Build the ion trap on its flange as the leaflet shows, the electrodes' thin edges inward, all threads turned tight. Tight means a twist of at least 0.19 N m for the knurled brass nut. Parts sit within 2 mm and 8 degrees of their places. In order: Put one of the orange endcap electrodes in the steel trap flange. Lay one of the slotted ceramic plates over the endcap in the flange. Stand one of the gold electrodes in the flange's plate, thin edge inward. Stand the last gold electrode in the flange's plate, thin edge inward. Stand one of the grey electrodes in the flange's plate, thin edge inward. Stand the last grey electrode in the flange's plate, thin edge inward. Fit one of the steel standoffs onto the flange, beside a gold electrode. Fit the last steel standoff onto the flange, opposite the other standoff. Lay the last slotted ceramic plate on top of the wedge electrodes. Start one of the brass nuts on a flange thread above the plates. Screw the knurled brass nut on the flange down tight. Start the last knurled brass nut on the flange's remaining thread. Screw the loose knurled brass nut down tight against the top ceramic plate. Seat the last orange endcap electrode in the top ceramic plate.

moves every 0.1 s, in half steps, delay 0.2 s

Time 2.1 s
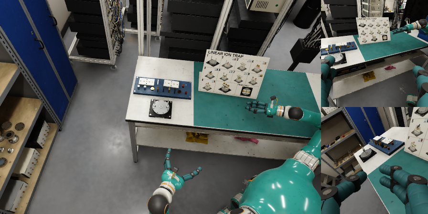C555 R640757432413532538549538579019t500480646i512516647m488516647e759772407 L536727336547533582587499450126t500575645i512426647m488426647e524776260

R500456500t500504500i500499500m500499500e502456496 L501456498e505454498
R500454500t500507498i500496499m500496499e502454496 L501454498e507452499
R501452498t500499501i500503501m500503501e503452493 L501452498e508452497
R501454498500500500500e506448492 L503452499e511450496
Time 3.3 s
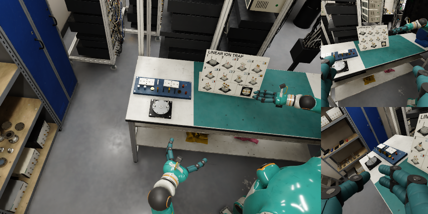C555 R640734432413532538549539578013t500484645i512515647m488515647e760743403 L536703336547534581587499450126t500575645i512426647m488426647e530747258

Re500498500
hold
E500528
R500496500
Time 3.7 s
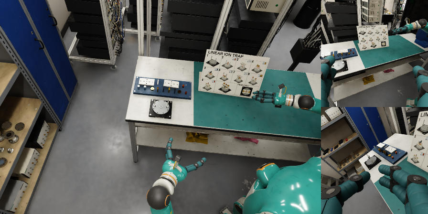C555 R640735432413533538549539578013t500484645i512515647m488515647e759744403 L535703337548534581587498450126t500575645i512426647m488426647e530748258

hold
hold
hold
hold
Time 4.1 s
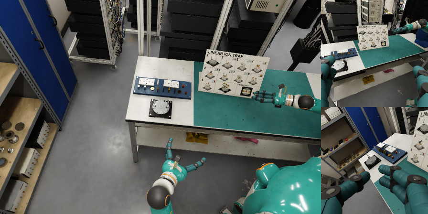C555 R640735433413533538549539578013t500484645i512515647m488515647e759744403 L535703337548534581587498450126t500575645i512426647m488426647e530748258

hold
B501501500
B503503499
B505506498
B507508497
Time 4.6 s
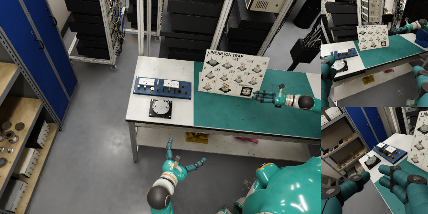C555 R640734432413533538549539578013t500484645i512515647m488515647e759744403 L535703337548534581587499450126t500575645i512426647m488426647e530748258

B508510497
B510512497
B512515496
B514517495
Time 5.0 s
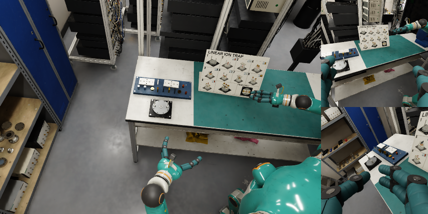C555 R636734433414533539550539578013t500484645i512515647m488515647e756744403 L530703338548534581586498449126t500575645i512426647m488426647e525748259

B516518494
B518520493
B519523493
B521525493
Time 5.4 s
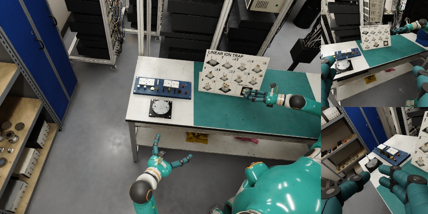C555 R628734434414533540551539577013t500484645i512515647m488515647e748744402 L521703340550534580585498448126t500575645i512426647m488426647e515748262

B522526492
B524527491
B525529491
B526531491
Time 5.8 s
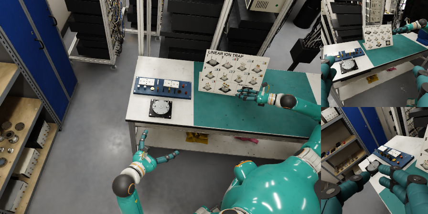C555 R616734435415533542553539576013t500484645i512515647m488515647e736744401 L507703345552534579584499446126t500575645i512426647m488426647e501748266

B527532490
B529534489
B530535489
B531536489
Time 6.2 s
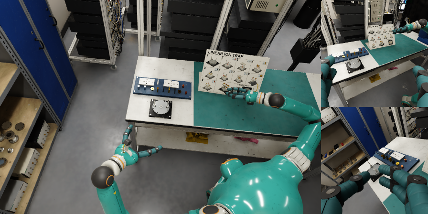C555 R603734438417533545555539574013t500484645i512515647m488515647e721744400 L491703350554534577582499443126t500575645i512426647m488426647e482748271

B532536489
B532537489
B532538488
B533539488
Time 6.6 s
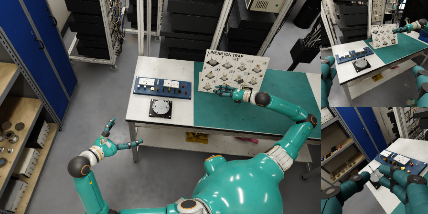C555 R586734441418533547557539572013t500484645i512515647m488515647e704744399 L471703357556534575580499440126t500575645i512426647m488426647e460748279

B534539488
B534539488
B535540487
B534540487
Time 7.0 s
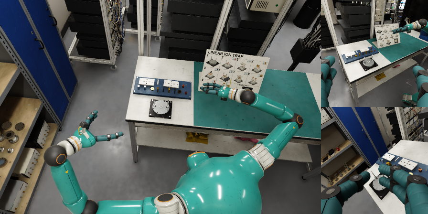C555 R569734445420533550560539570013t500484645i512515647m488515647e685744399 L451703366559534573578499438126t500575645i512426647m488426647e437748288

B534540488
B534539488
B534539488
B533538488
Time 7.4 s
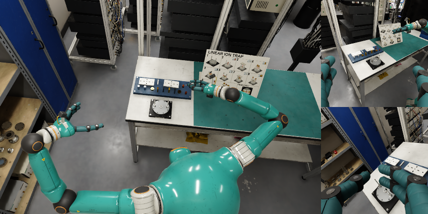C555 R551734450422533553563539568013t500484645i512515647m488515647e666744399 L431703375562534571576499435126t500575645i512426647m488426647e414748298

B532538488
B532537488
B531536489
B531536489
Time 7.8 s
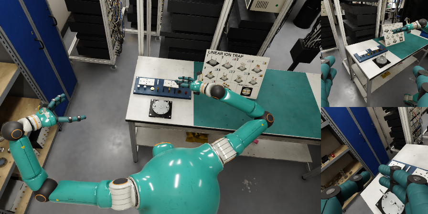C555 R535734455424533556565539565013t500484645i512515647m488515647e647744400 L411703385565534569573499432126t500575645i512426647m488426647e392748308

B530535490
B528533490
B527531490
B526530490
